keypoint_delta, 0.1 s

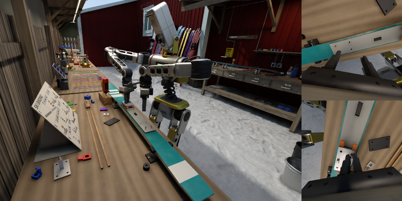R -152 396 988, -1 100 0, -53 -1 -85, 9. L -18 339 781, 0 100 0, 1 0 100, 65. Base. Camera 515, 2 36 93, 100 -6 0

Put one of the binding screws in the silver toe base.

R500505499495501493505501509
